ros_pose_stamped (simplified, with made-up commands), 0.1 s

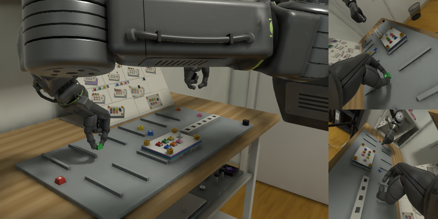R 440 -129 139, 0 0 -100, 36 93 0, 4, tips 15 27 90, 15 52 92, 6 36 62, -8 34 55, -18 33 50. L 479 239 67, 0 1 -100, -5 100 1, 3, tips 13 -27 104, 14 -50 105, 6 -36 55, -8 -33 49, -17 -32 45. Base. Camera -41 673 361, 58 -76 -30, -79 -61 3
right_pose: {position: {x: 0.4403, y: -0.1288, z: 0.1390}, orientation: {x: -0.184, y: -0.983, z: -0.001, w: 0.000}}
right_gripper: {position: 0.0040}
right_thumb: {thumb_x: 0.0145, thumb_y: 0.0272, thumb_z: 0.0902}
right_index: {index_x: 0.0149, index_y: 0.0516, index_z: 0.0916}
right_middle: {middle_x: 0.0057, middle_y: 0.0361, middle_z: 0.0617}
right_ring: {ring_x: -0.0083, ring_y: 0.0336, ring_z: 0.0551}
right_little: {little_x: -0.0182, little_y: 0.0331, little_z: 0.0500}
left_pose: {position: {x: 0.4795, y: 0.2391, z: 0.0673}, orientation: {x: -0.027, y: 1.000, z: 0.003, w: 0.001}}
left_gripper: {position: 0.0031}
left_thumb: {thumb_x: 0.0126, thumb_y: -0.0274, thumb_z: 0.1039}
left_index: {index_x: 0.0139, index_y: -0.0499, index_z: 0.1053}
left_middle: {middle_x: 0.0055, middle_y: -0.0364, middle_z: 0.0547}
left_ring: {ring_x: -0.0078, ring_y: -0.0334, ring_z: 0.0491}
left_little: {little_x: -0.0171, little_y: -0.0321, little_z: 0.0455}
base: {forward: 0.0000, left: 0.0000, turn_left: 0.000}

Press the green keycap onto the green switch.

right_pose: {position: {x: 0.4402, y: -0.1288, z: 0.1388}, orientation: {x: -0.185, y: -0.983, z: -0.001, w: 0.000}}
right_gripper: {position: 0.0039}
right_thumb: {thumb_x: 0.0146, thumb_y: 0.0273, thumb_z: 0.0902}
right_index: {index_x: 0.0144, index_y: 0.0515, index_z: 0.0915}
right_ring: {ring_x: -0.0083, ring_y: 0.0336, ring_z: 0.0552}
right_little: {little_x: -0.0181, little_y: 0.0332, little_z: 0.0501}
left_pose: {position: {x: 0.4546, y: 0.1783, z: 0.0677}, orientation: {x: -0.014, y: 1.000, z: -0.003, w: 0.001}}
left_gripper: {position: 0.0000}
left_thumb: {thumb_x: 0.0139, thumb_y: -0.0385, thumb_z: 0.1008}
left_index: {index_x: 0.0153, index_y: -0.0389, index_z: 0.1014}
left_middle: {middle_x: 0.0055, middle_y: -0.0364, middle_z: 0.0546}
left_ring: {ring_x: -0.0079, ring_y: -0.0336, ring_z: 0.0486}
left_little: {little_x: -0.0166, little_y: -0.0320, little_z: 0.0457}
